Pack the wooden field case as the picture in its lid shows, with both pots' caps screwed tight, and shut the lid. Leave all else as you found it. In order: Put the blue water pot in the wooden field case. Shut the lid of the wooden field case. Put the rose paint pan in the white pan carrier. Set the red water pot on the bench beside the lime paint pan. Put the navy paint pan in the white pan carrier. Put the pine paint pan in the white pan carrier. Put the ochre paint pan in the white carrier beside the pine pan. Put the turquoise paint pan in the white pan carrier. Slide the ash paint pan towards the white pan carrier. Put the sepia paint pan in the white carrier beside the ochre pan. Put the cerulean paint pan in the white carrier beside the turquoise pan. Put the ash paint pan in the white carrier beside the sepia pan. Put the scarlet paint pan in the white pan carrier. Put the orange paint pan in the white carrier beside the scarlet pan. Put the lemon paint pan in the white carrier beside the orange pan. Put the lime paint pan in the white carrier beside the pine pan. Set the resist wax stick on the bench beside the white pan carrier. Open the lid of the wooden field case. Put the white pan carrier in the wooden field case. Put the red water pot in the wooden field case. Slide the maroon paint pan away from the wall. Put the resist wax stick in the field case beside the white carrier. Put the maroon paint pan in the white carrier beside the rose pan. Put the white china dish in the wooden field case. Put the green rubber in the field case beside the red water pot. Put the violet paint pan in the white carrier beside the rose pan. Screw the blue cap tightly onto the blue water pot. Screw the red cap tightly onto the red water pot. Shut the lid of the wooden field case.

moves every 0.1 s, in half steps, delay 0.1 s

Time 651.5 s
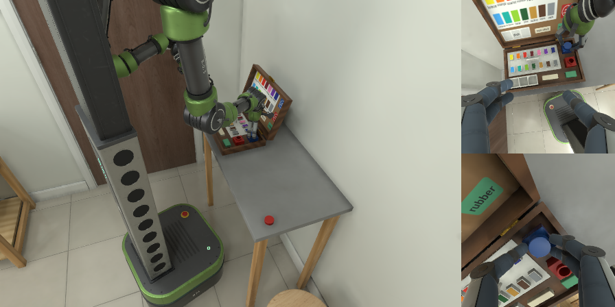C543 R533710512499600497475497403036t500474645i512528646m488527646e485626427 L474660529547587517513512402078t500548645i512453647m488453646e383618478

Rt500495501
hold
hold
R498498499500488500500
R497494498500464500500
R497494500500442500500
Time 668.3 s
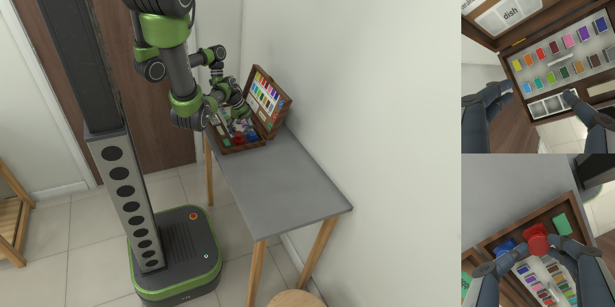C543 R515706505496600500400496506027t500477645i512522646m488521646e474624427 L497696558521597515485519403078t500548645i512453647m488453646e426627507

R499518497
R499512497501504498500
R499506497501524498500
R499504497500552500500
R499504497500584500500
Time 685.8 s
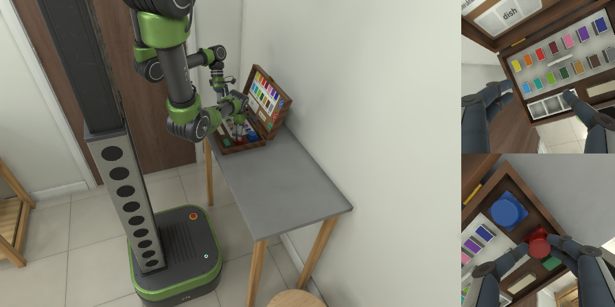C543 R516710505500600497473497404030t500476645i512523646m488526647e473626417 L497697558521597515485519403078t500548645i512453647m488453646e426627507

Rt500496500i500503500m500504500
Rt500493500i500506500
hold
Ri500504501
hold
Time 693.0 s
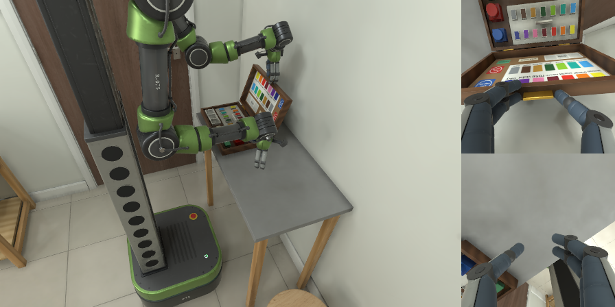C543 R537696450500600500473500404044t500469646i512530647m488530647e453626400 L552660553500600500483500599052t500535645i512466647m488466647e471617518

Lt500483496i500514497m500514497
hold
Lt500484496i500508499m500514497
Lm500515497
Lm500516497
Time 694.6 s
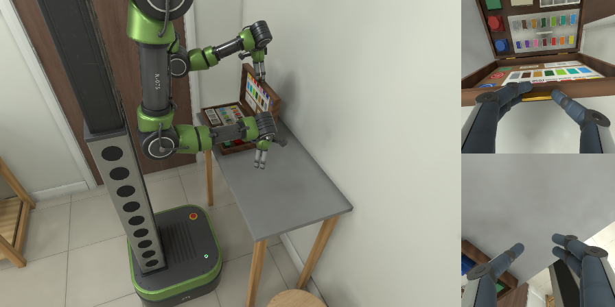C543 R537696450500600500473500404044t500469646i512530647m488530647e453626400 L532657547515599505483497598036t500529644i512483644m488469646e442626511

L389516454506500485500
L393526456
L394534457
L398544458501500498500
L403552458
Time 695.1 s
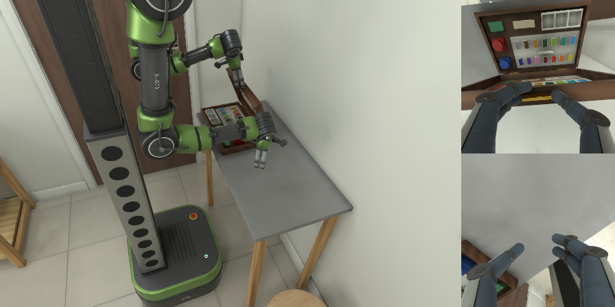C543 R537696451500600500473500404044t500469646i512530647m488530647e454626400 L510662538523597509482495598036t500529644i512483644m488469647e414626508

L408560461
L414568463
L419576465501502498500
L425582468
L433588469
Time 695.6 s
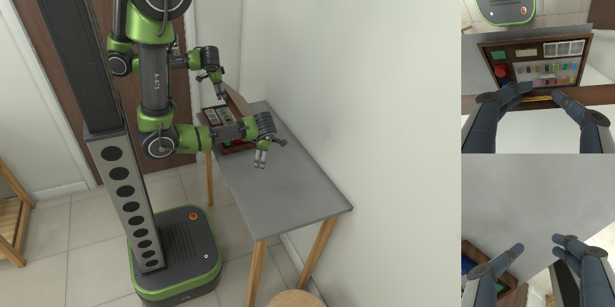C543 R537696451500600499473500404044t500469646i512530647m488530647e454626400 L491676531524597510482495598037t500529644i512483644m488469647e393620510

L438594471
L448598475
L455600478
L465596481499500497500
L474588484
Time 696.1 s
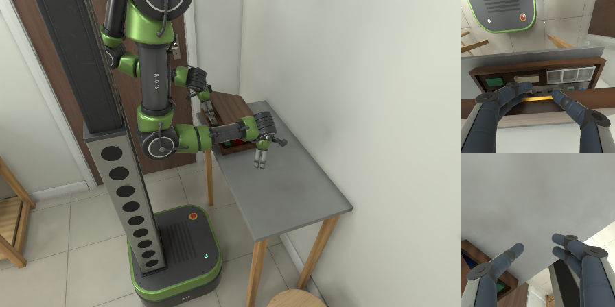C543 R537696451500600499473500404044t500469646i512530647m488530647e454626400 L480696527525596510482495598037t500530644i512483644m488469647e388617515

L483574488
L489558491
L494538493
L497524492
L499516493
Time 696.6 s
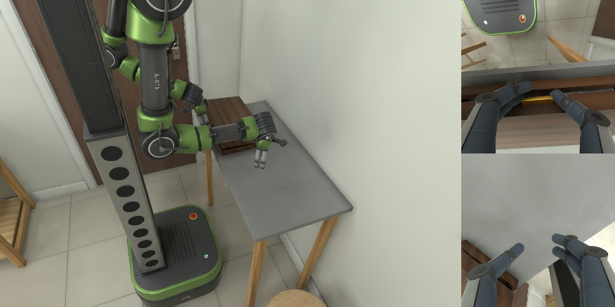C543 R537696451500600499473500404044t500469646i512530647m488530647e454626400 L476710526525596510482495598037t500530645i512483644m488469647e390618516

L499512493
hold
L500502496t500489498m500511498
Lt500496499m500504499
Lt500501500i500499500m500499500
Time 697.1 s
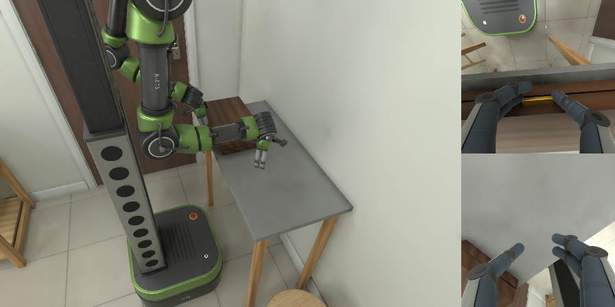C543 R537696451500600499473500404044t500469646i512530647m488530647e454626400 L476712526525596510482495598037t500530645i512483644m488469647e390619516

Lt500502500i500498500m500498500
Lt500502500i500496500m500497500
Lt500503500i500495500m500496500
L499500497t500507500i500485502m500494500
Lt500508500i500485502m500496500
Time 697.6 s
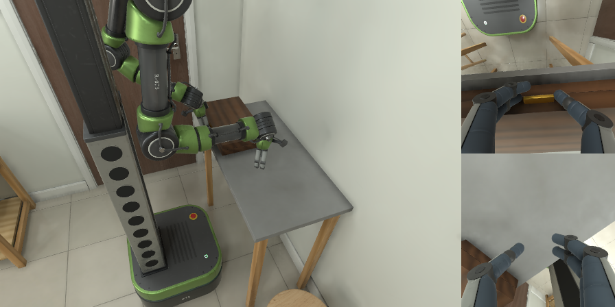C543 R537696450500600500473500404044t500469646i512530647m488530647e454626400 L476712525526596509482495598046t500535645i512478644m488466647e390619516

Lt500504501i500488502
Lt500500501i500494501
hold
Lt500498500i500498500
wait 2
L500478500
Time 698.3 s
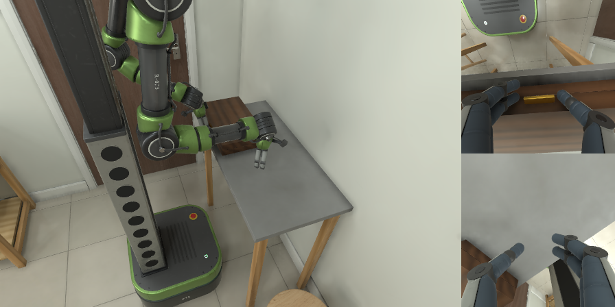C543 R537696450500600500473500404044t500469646i512530647m488530647e454626400 L476712525526596509482495598059t500539646i512463646m488463647e390619516

L496454498
L483426493
L464412487
L450404481
L440404478
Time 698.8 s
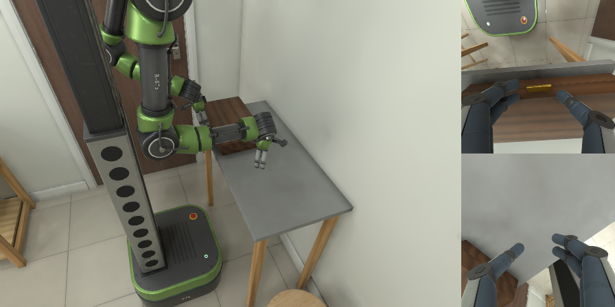C543 R537696450500600500473500404044t500469646i512530647m488530647e454626400 L473700524526596509482495598059t500539646i512463646m488463647e383614522

L440406478
L443414480t500504500i500496500m500496500
L455430483t500513500i500488500m500487500
L467450486t500515500i500485500m500485500
L482472492
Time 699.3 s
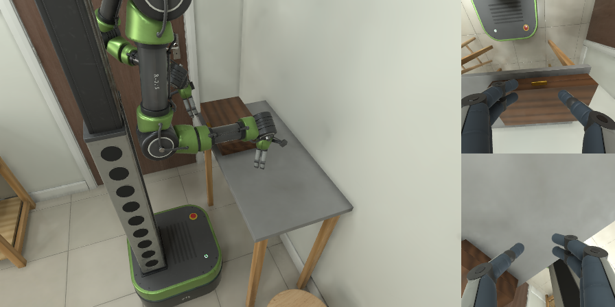C543 R537696450500600500473500404044t500469646i512530647m488530647e454626400 L462682520526596509482495598074t500546646i512455647m488455647e378606539

hold
L496496498
hold
hold
hold
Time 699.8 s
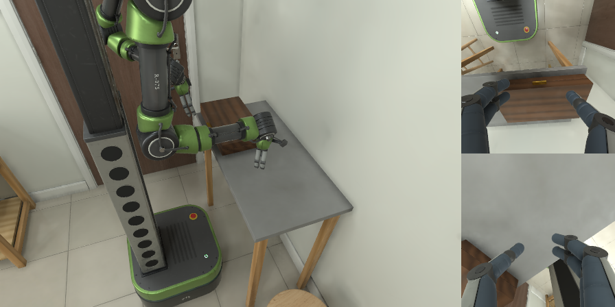C543 R537696450500600500473500404044t500469646i512530647m488530647e454626400 L460679519526596509482495598090t500554646i512447646m488447647e378606541

hold
hold
L501500498
hold
hold
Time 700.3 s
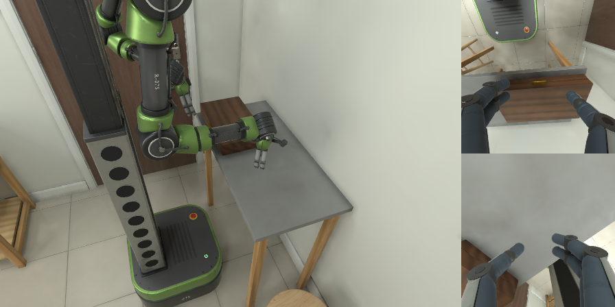C543 R537696450500600500473500404044t500469646i512530647m488530647e454626400 L460679519526596509482495598090t500554646i512447646m488447647e378606541

hold
hold
hold
hold
hold
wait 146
done
